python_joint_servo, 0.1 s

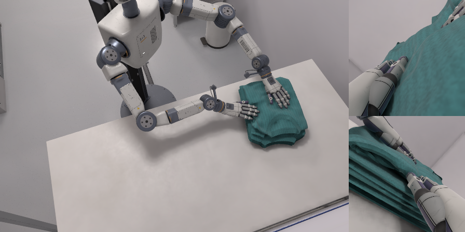R joints 56 22 -73 83 18 -38 49, 672 19 14, 36 20 -91, 80 43 41, 30, tips 56 104 74, 27 144 97, 5 154 102, -17 145 97, -40 123 85. L joints 71 32 -88 55 102 -14 -23, 780 188 14, 36 -19 -91, -80 45 -41, 30, tips 56 -104 74, 27 -143 97, 4 -154 101, -18 -145 98, -40 -123 84. Torso joints 636. Base. Camera 810 -722 1333, -29 37 -89, 83 56 -4
right.servo_j([0.979, 0.386, -1.273, 1.450, 0.316, -0.671, 0.851])
right.gripper.move(0.030)
right.move_thumb(0.056, 0.104, 0.074)
right.move_index(0.027, 0.144, 0.097)
right.move_middle(0.005, 0.154, 0.102)
right.move_ring(-0.017, 0.145, 0.097)
right.move_little(-0.040, 0.123, 0.085)
left.servo_j([1.234, 0.565, -1.540, 0.956, 1.781, -0.244, -0.401])
left.gripper.move(0.030)
left.move_thumb(0.056, -0.104, 0.074)
left.move_index(0.027, -0.143, 0.097)
left.move_middle(0.004, -0.154, 0.101)
left.move_ring(-0.018, -0.145, 0.098)
left.move_little(-0.040, -0.123, 0.084)
torso.move(0.636)
base.move(0.000, 0.000, 0.000)

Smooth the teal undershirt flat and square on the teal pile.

right.servo_j([1.010, 0.363, -1.321, 1.385, 0.426, -0.685, 0.798])
right.gripper.move(0.015)
right.move_index(0.028, 0.130, 0.110)
right.move_middle(0.007, 0.136, 0.118)
right.move_ring(-0.017, 0.139, 0.102)
left.servo_j([1.224, 0.565, -1.548, 0.954, 1.780, -0.256, -0.403])
left.gripper.move(0.015)
left.move_thumb(0.057, -0.103, 0.074)
left.move_index(0.027, -0.139, 0.101)
left.move_middle(0.003, -0.134, 0.118)
left.move_ring(-0.017, -0.137, 0.106)
left.move_little(-0.039, -0.121, 0.086)
torso.move(0.634)
